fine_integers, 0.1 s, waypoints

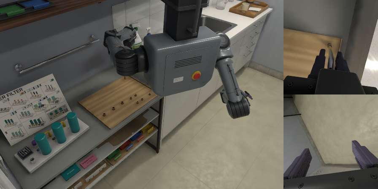R 18 -593 66, -4 -71 -70, -2 70 -71, 94. L 658 89 173, 26 13 -96, 43 -90 0, 27. Base. Camera -799 480 1118, 71 -26 -65, -35 -94 0
1844,-59294,6607,-15,-28540,11994,9400,65789,8931,17295,-29671,-6675,-4433,2657,0,0,0

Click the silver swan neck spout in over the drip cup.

1821,-59255,6561,-17,-28543,11998,9400,65794,8928,17345,-29673,-6669,-4450,0,6,4,-1
